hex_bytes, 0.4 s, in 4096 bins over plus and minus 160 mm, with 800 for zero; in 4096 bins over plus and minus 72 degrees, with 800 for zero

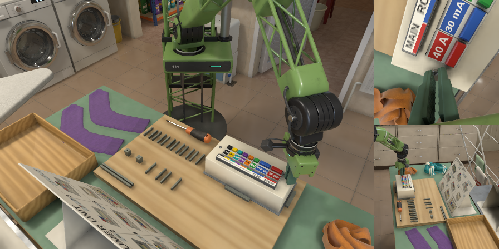R 265 629 472, 0 100 0, -3 0 100, 7. Base. Camera 720, -2 66 75, 100 3 0

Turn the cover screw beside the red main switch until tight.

8097CF8018047FEC00FFF800800800
